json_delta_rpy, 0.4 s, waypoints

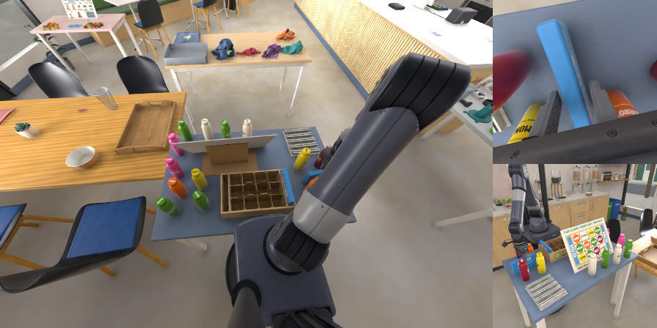R 355 -265 933, -1 0 -100, -99 -12 1, 39. Base. Head -6 57. Camera 10 145 1602, 54 -6 -84, -11 -99 0

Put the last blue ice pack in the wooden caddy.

{"arm": {"rotation": {"roll": -0.1, "pitch": 0.0, "yaw": 0.0}, "grip": 0.00}, "base": {"forward": 0.8, "left": -0.2, "turn_left": -0.1}, "head": {"pan": -0.1, "tilt": -0.1}}
